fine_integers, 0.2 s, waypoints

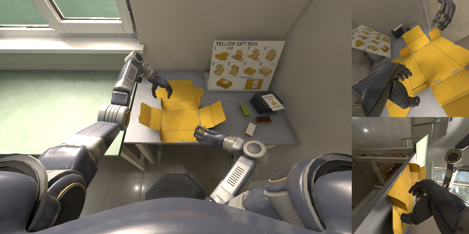R 354 -148 80, 74 2 -67, -3 100 0, 61, tips 15 9 125, 21 85 126, 4 85 125, -12 85 122, -27 85 110. L 593 82 87, -16 0 -99, -3 100 0, 62, tips 15 -8 124, 21 -85 126, 4 -85 125, -13 -85 122, -28 -88 109. Base. Head 0 58. Camera 102 0 645, 53 0 -85, 0 -100 0
35422,-14801,7964,-348,23055,123,6136,1526,859,12489,2103,8466,12581,404,8524,12545,-1248,8537,12190,-2688,8487,11038,59295,8233,8734,453,-29842,-17,6157,1537,-847,12411,2102,-8502,12550,407,-8508,12504,-1250,-8523,12191,-2756,-8773,10925,0,0,0,-12,10139

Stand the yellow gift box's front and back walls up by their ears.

36224,-14785,7113,-350,23065,131,4115,1525,1854,12489,2103,7372,12581,405,7293,12546,-1247,7305,12190,-2788,7893,10936,58835,8271,7451,457,-29833,-32,3794,1538,-2139,12411,2102,-7310,12550,407,-7278,12506,-1249,-7292,12191,-2754,-7580,10929,-15,-14,0,-6,10135
